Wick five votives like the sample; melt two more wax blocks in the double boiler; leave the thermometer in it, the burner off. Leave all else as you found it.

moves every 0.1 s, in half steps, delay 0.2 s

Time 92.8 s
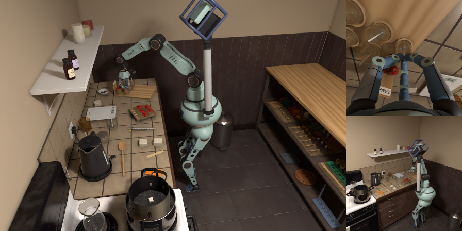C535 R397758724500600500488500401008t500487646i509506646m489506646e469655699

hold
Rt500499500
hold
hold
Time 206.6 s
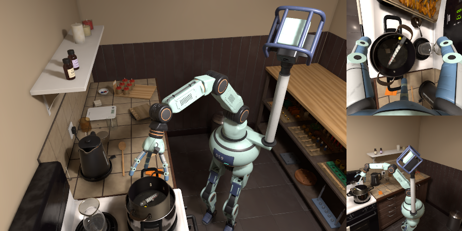C535 R470700431478584450408498538142t500418647i571541646m429541647e547644522

hold
hold
hold
hold
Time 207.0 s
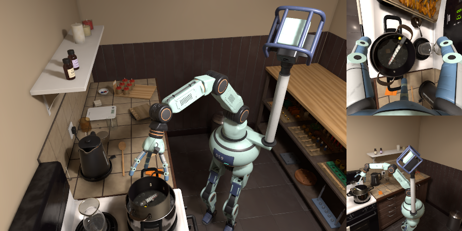C535 R470700431478584450408498538142t500418647i571541646m429541647e547644522

hold
hold
hold
hold
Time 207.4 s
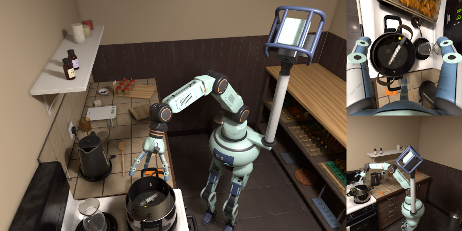C535 R470700431478584450408498538142t500418647i571541646m429541647e547644522

hold
hold
hold
hold
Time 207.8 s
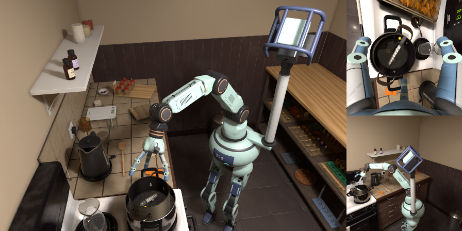C535 R470700431478584450408498538142t500418647i571541646m429541647e547644522

hold
hold
hold
hold
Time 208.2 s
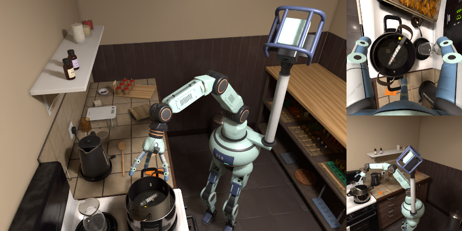C535 R470700431478584450408498538142t500418647i571541646m429541647e547644522

hold
hold
hold
hold
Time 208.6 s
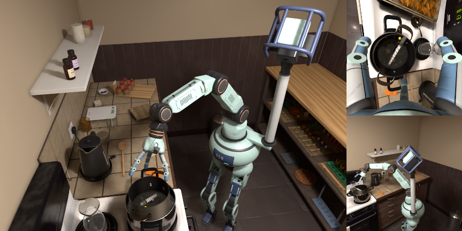C535 R470700431478584450408498538142t500418647i571541646m429541647e547644522

hold
hold
hold
hold
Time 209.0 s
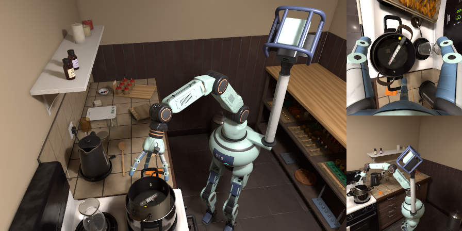C535 R470700431478584450408498538142t500418647i571541646m429541647e547644522

hold
hold
hold
hold
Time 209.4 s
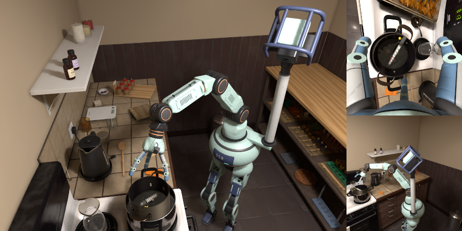C535 R470700431478584450408498538142t500418647i571541646m429541647e547644522

hold
hold
hold
hold
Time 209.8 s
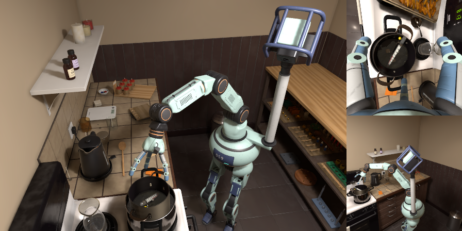C535 R470700431478584450408498538142t500418647i571541646m429541647e547644522

hold
hold
hold
hold
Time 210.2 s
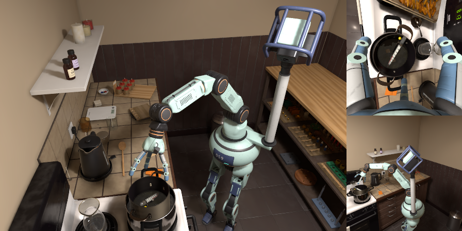C535 R470700431478584450408498538142t500418647i571541646m429541647e547644522

hold
hold
hold
hold
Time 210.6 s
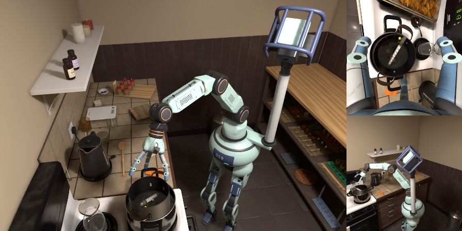C535 R470700431478584450408498538142t500418647i571541646m429541647e547644522

hold
hold
hold
hold
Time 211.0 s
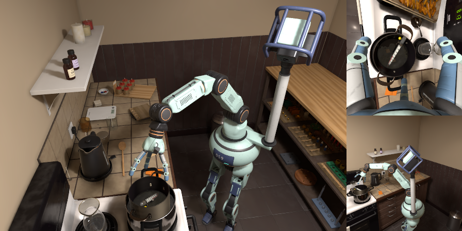C535 R470700431478584450408498538142t500418647i571541646m429541647e547644522

hold
hold
hold
hold
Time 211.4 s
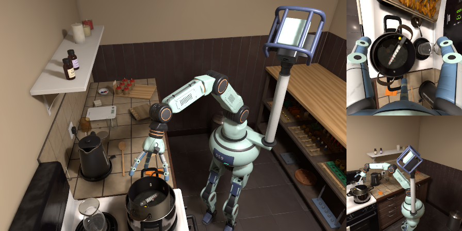C535 R470700431478584450408498538142t500418647i571541646m429541647e547644522

hold
hold
hold
hold
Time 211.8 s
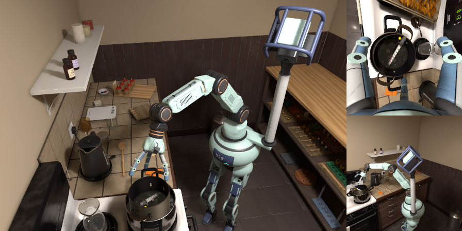C535 R470700431478584450408498538142t500418647i571541646m429541647e547644522

hold
hold
hold
hold
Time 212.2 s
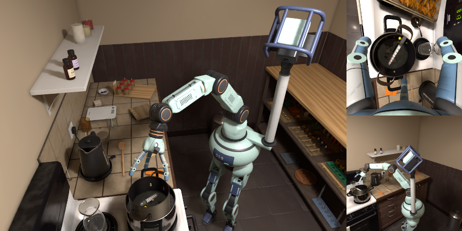C535 R470700431478584450408498538142t500418647i571541646m429541647e547644522

hold
hold
hold
hold
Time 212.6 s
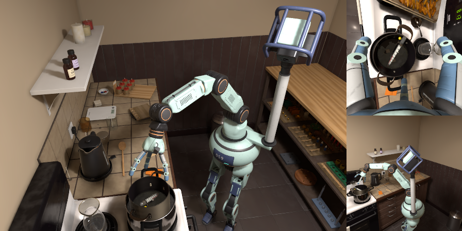C535 R470700431478584450408498538142t500418647i571541646m429541647e547644522

hold
hold
hold
hold
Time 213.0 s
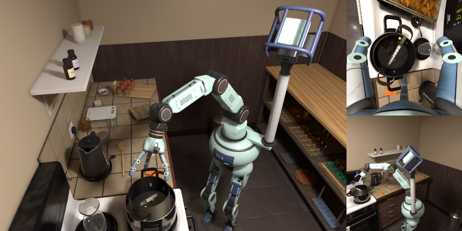C535 R470700431478584450408498538142t500418647i571541646m429541647e547644522

hold
hold
hold
hold
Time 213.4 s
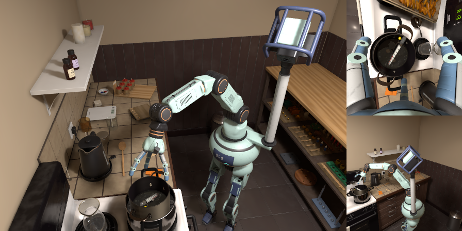C535 R470700431478584450408498538142t500418647i571541646m429541647e547644522

hold
hold
hold
hold
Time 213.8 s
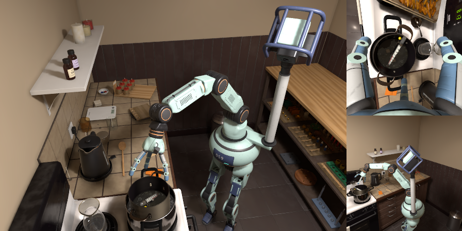C535 R470700431478584450408498538142t500418647i571541646m429541647e547644522

hold
hold
hold
hold
